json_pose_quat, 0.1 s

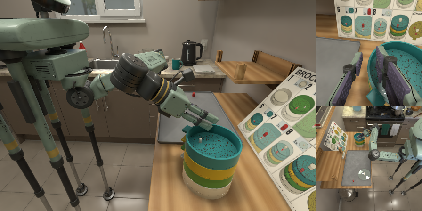R 754 -183 168, 79 25 -56, 29 -96 -2, 26. Base. Camera 694 -577 414, -17 86 -48, 98 19 -1
{"arm": {"position": [0.754, -0.183, 0.168], "rotation": [0.075, -0.875, -0.125, -0.461], "gripper": 0.026}, "base": [0.000, 0.000, 0.000]}

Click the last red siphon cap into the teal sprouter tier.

{"arm": {"position": [0.746, -0.170, 0.194], "rotation": [0.072, -0.876, -0.131, -0.459], "gripper": 0.034}}
